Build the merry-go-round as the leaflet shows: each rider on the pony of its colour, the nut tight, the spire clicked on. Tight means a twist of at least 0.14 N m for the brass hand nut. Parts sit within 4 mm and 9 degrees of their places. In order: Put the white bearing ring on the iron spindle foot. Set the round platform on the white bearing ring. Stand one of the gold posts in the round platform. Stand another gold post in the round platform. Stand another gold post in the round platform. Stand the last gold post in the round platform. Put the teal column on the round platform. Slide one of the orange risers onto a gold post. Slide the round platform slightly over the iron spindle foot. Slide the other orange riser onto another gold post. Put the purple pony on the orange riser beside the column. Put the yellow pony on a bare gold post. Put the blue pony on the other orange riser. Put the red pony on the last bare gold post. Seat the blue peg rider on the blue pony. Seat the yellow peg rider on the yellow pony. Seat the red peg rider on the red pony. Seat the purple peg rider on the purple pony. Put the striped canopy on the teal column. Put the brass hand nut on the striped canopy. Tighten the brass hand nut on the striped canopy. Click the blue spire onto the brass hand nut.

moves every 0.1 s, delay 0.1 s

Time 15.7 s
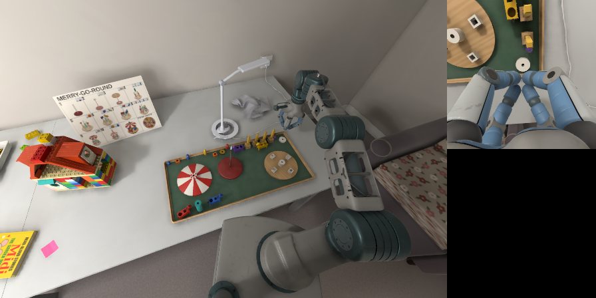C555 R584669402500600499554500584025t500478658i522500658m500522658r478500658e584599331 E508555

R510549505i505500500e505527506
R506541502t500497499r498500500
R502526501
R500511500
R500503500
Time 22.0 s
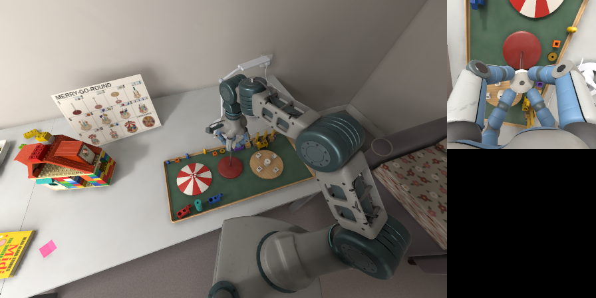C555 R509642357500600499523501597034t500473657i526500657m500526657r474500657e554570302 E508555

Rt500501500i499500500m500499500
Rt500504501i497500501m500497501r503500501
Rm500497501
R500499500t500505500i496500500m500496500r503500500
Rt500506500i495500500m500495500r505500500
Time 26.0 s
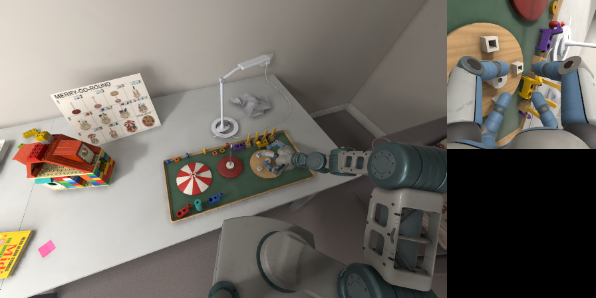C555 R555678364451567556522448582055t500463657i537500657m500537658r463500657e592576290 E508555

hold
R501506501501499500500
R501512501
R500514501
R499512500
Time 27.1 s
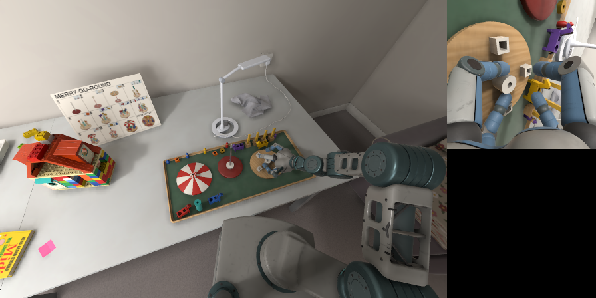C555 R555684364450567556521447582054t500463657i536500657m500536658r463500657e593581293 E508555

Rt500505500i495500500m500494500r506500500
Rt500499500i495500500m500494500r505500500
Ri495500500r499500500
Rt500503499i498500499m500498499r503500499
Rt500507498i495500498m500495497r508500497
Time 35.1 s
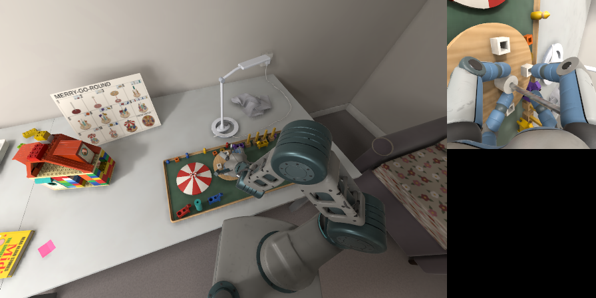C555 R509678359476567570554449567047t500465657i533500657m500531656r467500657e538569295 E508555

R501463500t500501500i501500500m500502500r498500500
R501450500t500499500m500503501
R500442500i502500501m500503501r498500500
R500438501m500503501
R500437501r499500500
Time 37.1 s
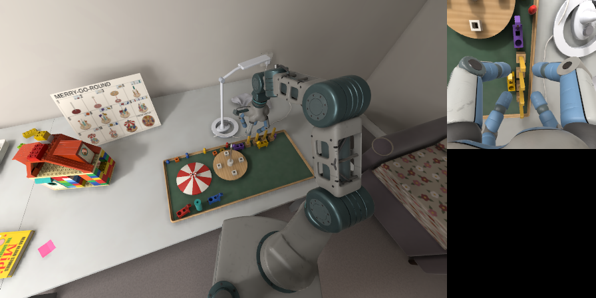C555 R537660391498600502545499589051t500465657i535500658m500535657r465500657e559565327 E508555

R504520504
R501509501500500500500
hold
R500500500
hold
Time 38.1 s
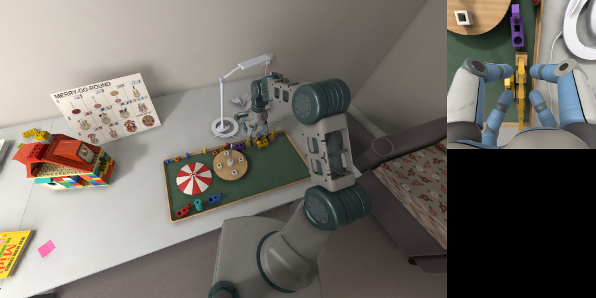C555 R538670392500600500545500589041t500470657i530500658m500530657r470500657e558570332 E508555

R500505500t500505500m500495500r505500500
Rt500501499i498500499r502500499
Ri498500499r502500499
Rt500501500i498500499m500499499
Rt500503501i496500500m500496500r504500501
Rt500510501i489500501m500488500r510500501
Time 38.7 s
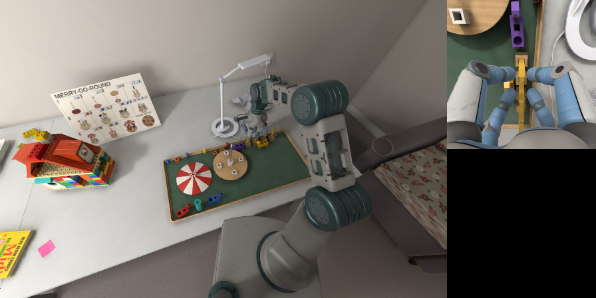C555 R538671392500600501545499589031t500475657i524500657m500525657r475500657e558571332 E508555

Rt500511501r511500501
Rt500502499i497500499m500498499r503500499
Rt500503497i494500496m500496497r505500496
Rt500506495i489500493m500493495r508500494
R500493500i489500494m500491495r509500495
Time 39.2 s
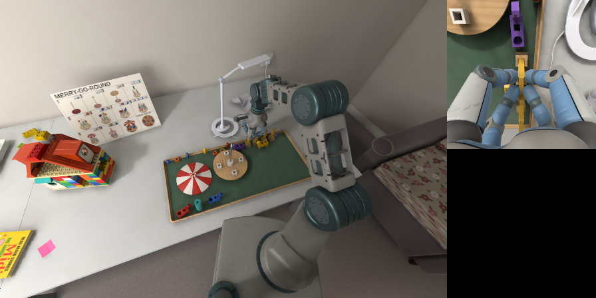C555 R538671392500600501545499589016t500481657i517500657m500516656r485500656e558571332 E508555

R500481500t500507497
R499467498500500499500m500496498
R497457495
R492459482
R485469463
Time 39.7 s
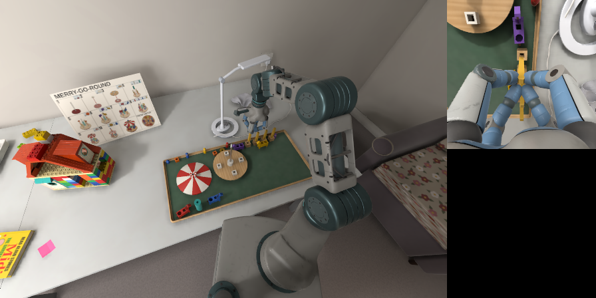C555 R537656390501600501545498589010t500482656i516500656m500511653r489500653e559563325 E508555

R480485449
R478502443
R482514451
R488519469499499500500
R494517485
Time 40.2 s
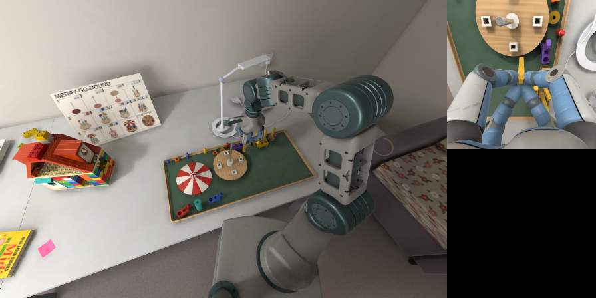C555 R528653367501600502545498589010t500482656i516500656m500511653r489500653e560555310 E508555

R498509494
hold
hold
hold
R499501501500499500500
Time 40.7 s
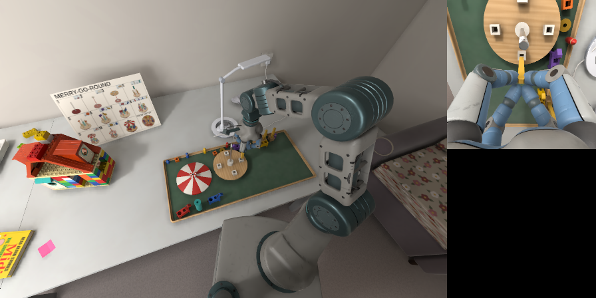C555 R526657363501600501544499590010t500482656i516500656m500511653r489500653e559556310 E508555

R498503501500498500500
R497504502499497499500
R498505501
R499505501500499500500
R500505500
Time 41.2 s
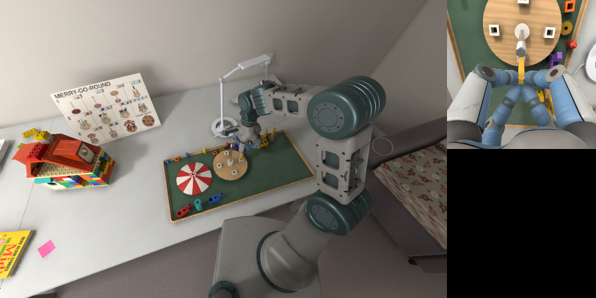C555 R525659363502600500541499591010t500482656i516500656m500511653r489500653e557556311 E508555

R500506500
R500506500
R500506500
R500506500e501505500
R500504500
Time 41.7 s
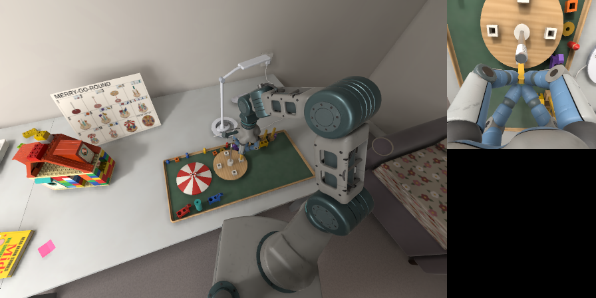C555 R525663363502600500541499591010t500482656i516500656m500511653r489500653e557557312 E508555

hold
hold
Rt500504498i493500496m500498499r502500499
Rt500501500i498500499m500499500r501500500
Rt500499500i501500500m500501500r499500500
Rt500497500i503500500m500503500r497500500
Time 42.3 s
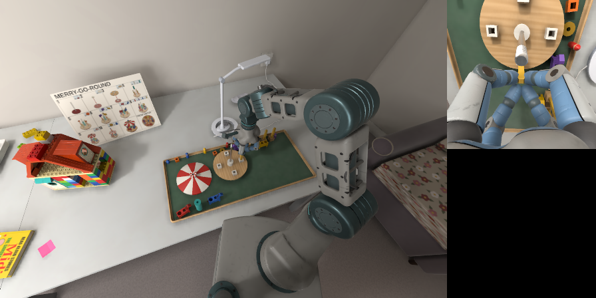C555 R525663363502600500541499591010t500482656i517500656m500512654r489500653e557559312 E508555

Rt500496500i503500500m500504500r496500500
hold
hold
Ri503500500m500504501r495500501
R500498500t500499500i503500500m500506502r493500502
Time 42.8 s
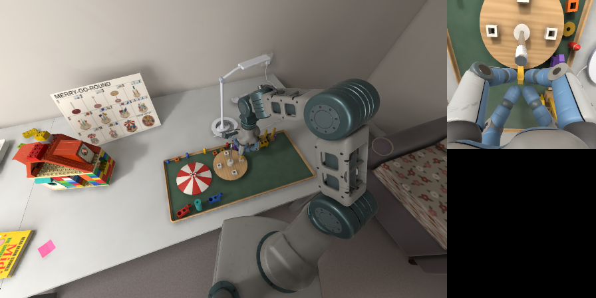C555 R525663363502600500541499591019t500478657i520500657m500516654r485500654e557559312 E508555

R501486500i503500501m500507503r493500503
R503475504t500499501i502500501r494500503
R514478519500501500500m500504502
R526488536500502500500i501500500
R533500547500503501500
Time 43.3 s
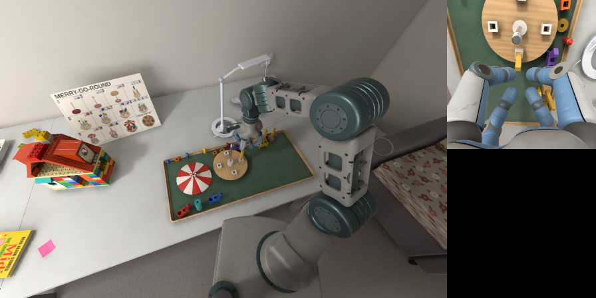C555 R529655369502600501542499591028t500476658i524500658m500523657r477500657e560558314 E508555

R536508549500503501500
R536512548500503500500t500499500
R533515545500502500500
R522520531
R511522515501501500500
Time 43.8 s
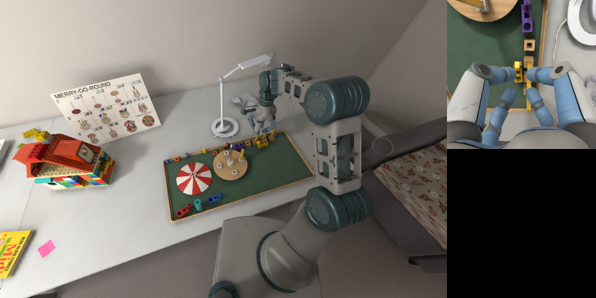C555 R548660393500600499546501589029t500476658i524500657m500524657r476500657e563568331 E508555

R503514505
R500505501
hold
R500500500
R500501500
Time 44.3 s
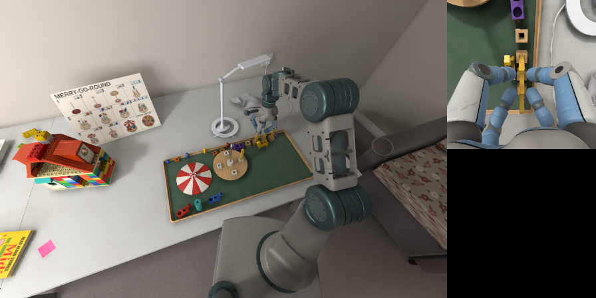C555 R549665396500600500547500588029t500475658i524500657m500524657r476500657e563569333 E508555

R500506500
R500511500500501501500
R500513500
R501512500
R500508500
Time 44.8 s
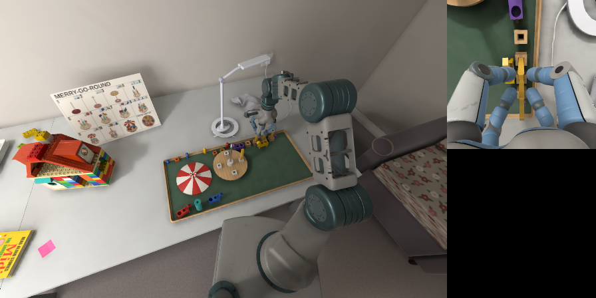C555 R549670396500600500547500588029t500475658i524500657m500524657r476500657e563571334 E508555

hold
hold
hold
Rt500511500i489500500m500489500r510500500
Rt500504499i496500499m500496499r504500499
Rt500505500i496500500m500496500r504500500
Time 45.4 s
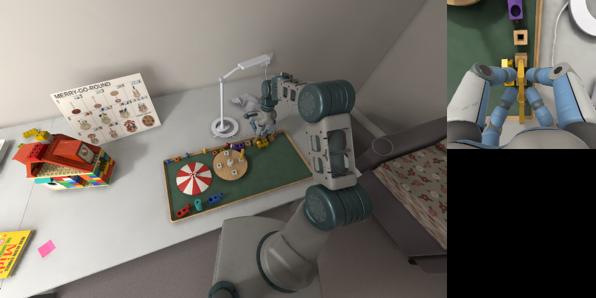C555 R549671396500600500547500588021t500480658i520500658m500520658r480500658e563572334 E508555

Rm500495500r505500500
Rt500501500m500496500r504500500
Rm500495500r505500500
Rt500504498i495500498m500498498r502500498
Rt500507497i491500496m500494496r506500496
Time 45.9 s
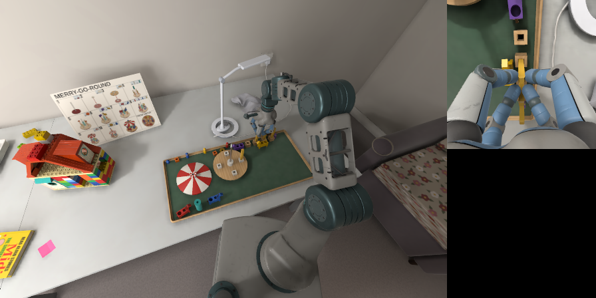C555 R549671396500600500547500588014t500481658i520500658m500514657r486500657e563572334 E508555

Rt500509496i487500494m500491494r509500494
hold
R500494500r506500497
R500483500e503496493
R499472500
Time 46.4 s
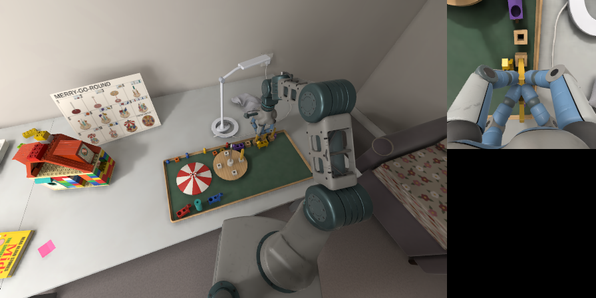C555 R549668396500600500547500588008t500484657i517500657m500510654r490500654e564571333 E508555

R498465499
R489462495
R477461487
R464469479500499500500
R454485474
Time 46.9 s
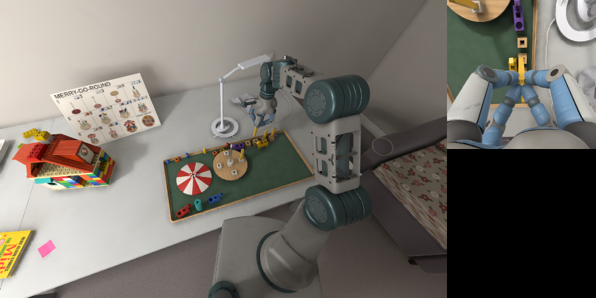C555 R540649391499600501547500588008t500484657i517500657m500510654r490500654e561562325 E508555

R450498472
R449503471500499500500
R450507471
R453511472499499500500
R464515479499499500500e484506498
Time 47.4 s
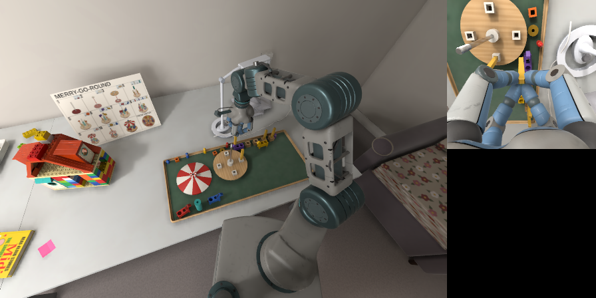C555 R513651375500600501546499589008t500484657i517500657m500510654r490500654e550559319 E508555

R481520489
R495518496
R499509499
hold
R501500500
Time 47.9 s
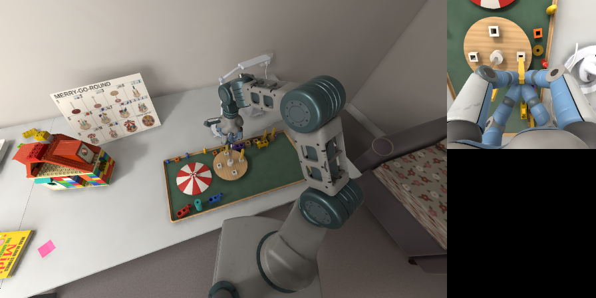C555 R507657372500600500545500589008t500484657i517500657m500510654r490500654e547562320 E508555

hold
R500501500501500499500
R499502500502499497500
R498503499503499497500
R499504499503500497500
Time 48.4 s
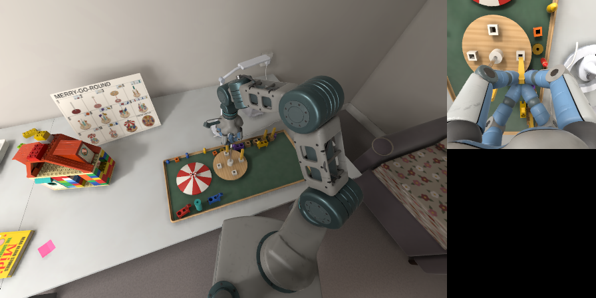C555 R507658372503600503544496590008t500484657i517500657m500510654r490500654e545562319 E508555

R500503499502500498500
R499504500
R499505500
R500505500
R501506499500500499500
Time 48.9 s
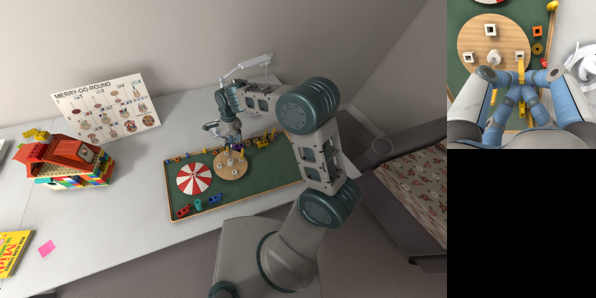C555 R507660372504600505544494590007t500484657i517500657m500510654r490500654e544562319 E508555

R501499500500500500500
hold
hold
hold
hold
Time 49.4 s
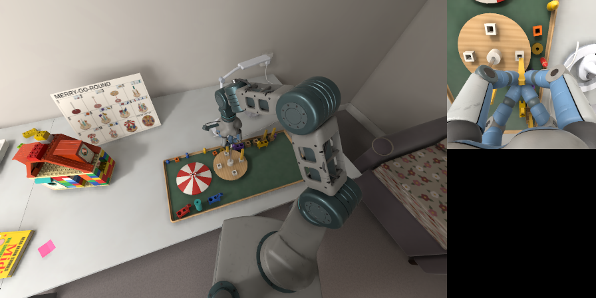C555 R507660372504600505544494589007t500484657i517500657m500510654r490500654e544562319 E508555

Ri488501494
hold
R500498500500500499500
R500494499
R500494499
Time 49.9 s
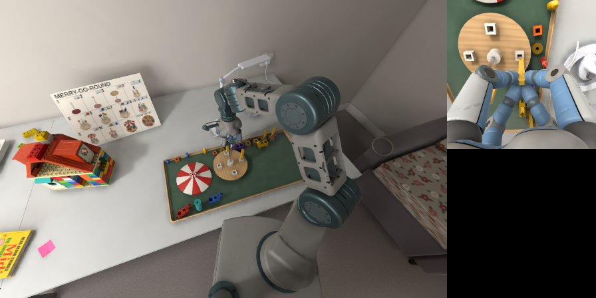C555 R507659372505600505544494590007t500484657i517500657m500510654r490500654e544562319 E508555

hold
hold
hold
R501501501499500502500
R501502501498500504500
R501503500498499505500
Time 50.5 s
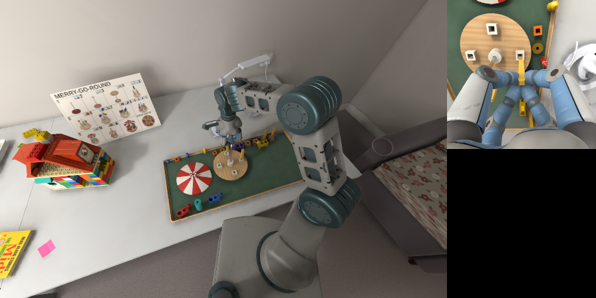C555 R507659372503600504544495590007t500484657i517500657m500510654r490500654e546561319 E508555

R501503500498499505500
R501503500
R501504500499500502500
R500505500
R500506500
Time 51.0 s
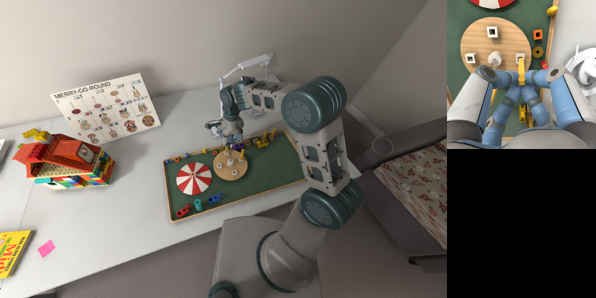C555 R508661372497600501544500590007t500484657i517500657m500510654r490500654e548562320 E508555

R500506500
R500505500
R500504500t500506497i487501493
R500504500
R500503500
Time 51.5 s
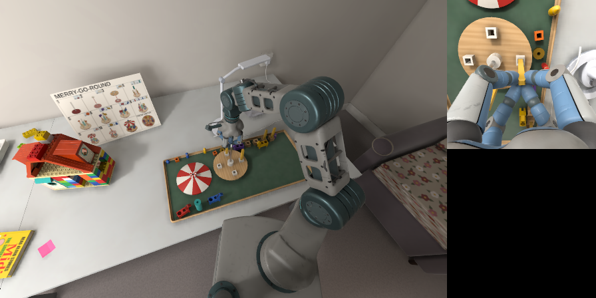C555 R507663372497600501544500590007t500484657i517500657m500510654r490500654e547563321 E508555

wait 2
Rt500505498i489501494
Rt500502499i495500498m500498499r502500499
Rt500499500i501500500m500501500r499500500
Rt500497500i503500500m500503500r497500500
Rt500496500i504500500m500504500r496500500
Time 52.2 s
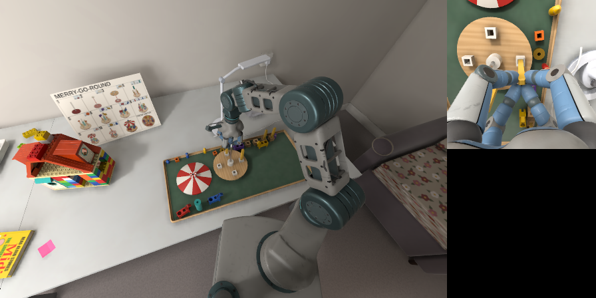C555 R508664372497600501544500590009t500483657i518500657m500511655r489500655e547563321 E508555

Rt500494500i505500500m500508501r492500501
Rt500494500i505500500m500509502r491500502
Rt500497500i503500500m500508502r492500502
Ri501500500m500505502r494500502
R500491500m500503501
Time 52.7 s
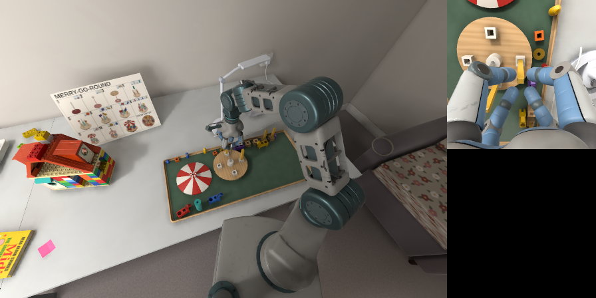C555 R508664372497600501544500590026t500476657i524500657m500521656r479500656e547563321 E508555

R501478500m500502501
R509468504
R521464511500500499500
R535476519500501499500
R546496524499501499500m500501500
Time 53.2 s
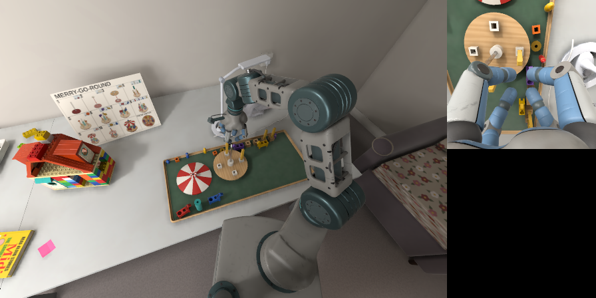C555 R512652374497600501543500590028t500476657i524500657m500523657r476500657e551559318 E508555

R552509527499501499500
R554513528
R553512527500502499500
R553512527e520515517
R551514526500501499500
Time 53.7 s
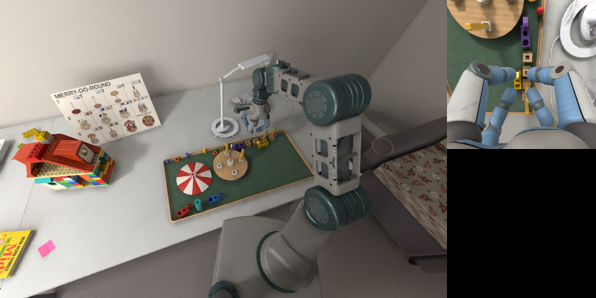C555 R539654388499600500546500589029t500476657i524500657m500524657r476500657e561562325 E508555

R549516525
R535519519501501499500
R519522510
R507516503
R501507501
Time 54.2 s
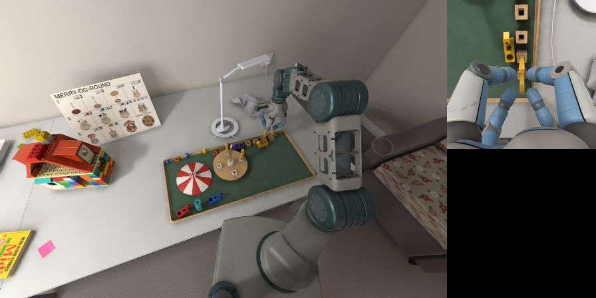C555 R561665399500600500547500588029t500476657i524500657m500524657r476500657e569571334 E508555

hold
hold
hold
hold
R500506499
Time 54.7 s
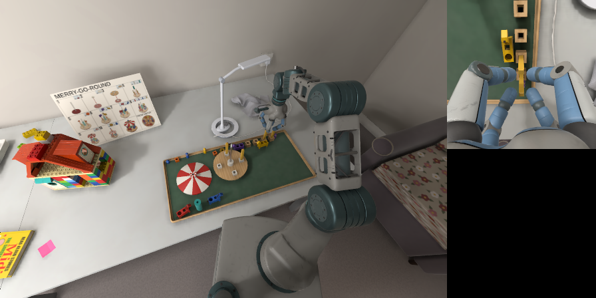C555 R561665400500600500547500588029t500476657i524500657m500524657r476500657e569571334 E508555

R501512499499499500500
R501514500
R500512501
R500507500
R500502500500500501500
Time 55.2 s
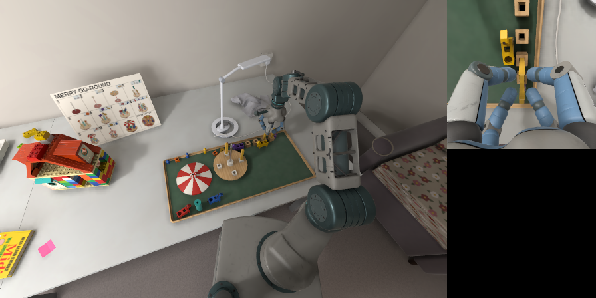C555 R561671399500600499546501589029t500476657i524500657m500524657r476500657e569574336 E508555

hold
hold
Rt500505500i495500500m500494500r505500500
Rt500511500i489500500m500489500r510500500
Rt500501500i498500499m500498499r502500499
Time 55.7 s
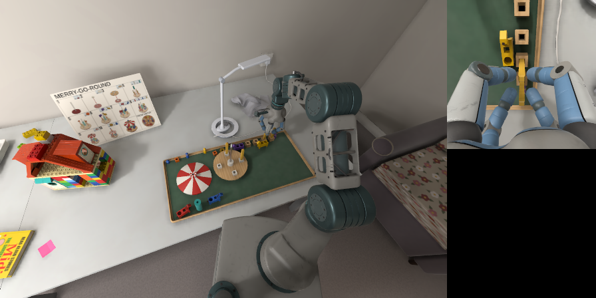C555 R561671400499600499546501589028t500477657i524500657m500524657r477500657e569574336 E508555

Rt500503498i493500497m500493497r508500497
Rt500504497i490500495m500491495r509500495
Rt500507497i489500495m500489495r511500495
R500498500
R500489500m500496498
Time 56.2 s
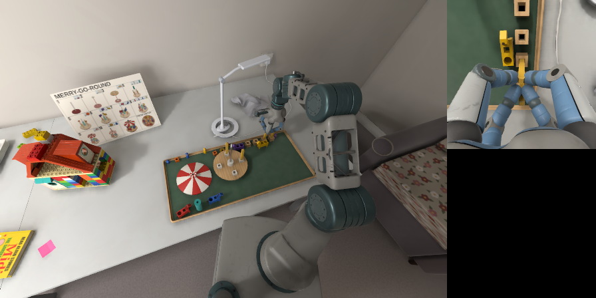C555 R561671400499600499546501589010t500482656i517500656m500511654r489500654e569574336 E508555

R500477499
R500467498
R497462496
R490457488
R482456478e497480474
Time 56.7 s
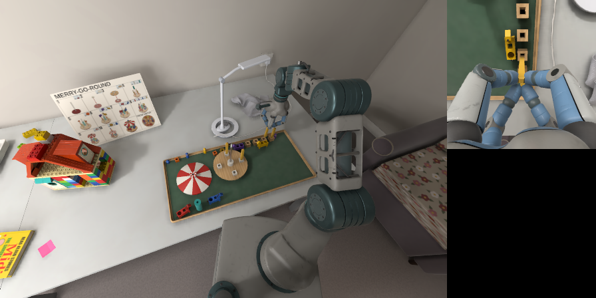C555 R560656398499600500546501589009t500483656i517500656m500511654r489500653e569566329 E508555

R474464467
R469475460
R465483456
R464487454
R464489454499499500500
